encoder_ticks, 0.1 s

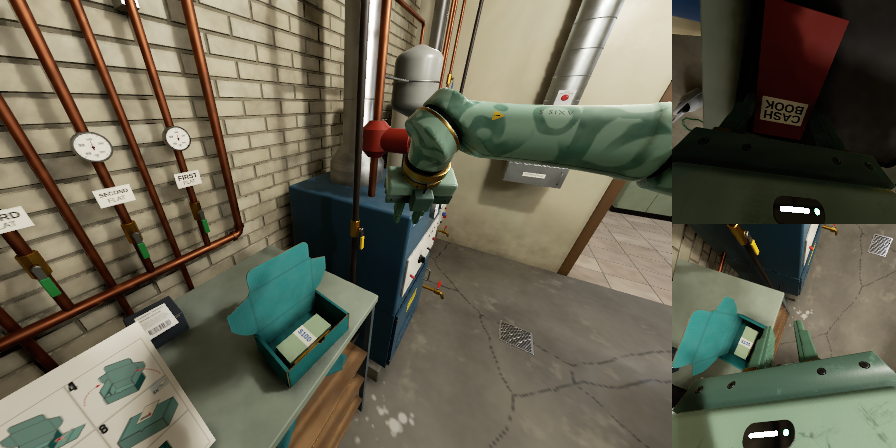R joints 123 24 -102 87 -117 93 35, 572 -104 1266, 48 0 -88, 1 -100 1, 28. L joints 75 95 -126 64 -69 50 7, 160 726 870, 0 1 -100, 92 -40 -1, 73. Torso joints 411. Base. Head 5 28. Camera 134 8 1476, 88 8 -47, 9 -100 0
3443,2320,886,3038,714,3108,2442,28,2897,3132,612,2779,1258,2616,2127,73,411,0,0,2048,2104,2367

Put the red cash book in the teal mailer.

3443,2321,886,3039,714,3108,2443,28,2896,3179,699,2818,1146,2689,2152,67,411,0,0,2048,2104,2367
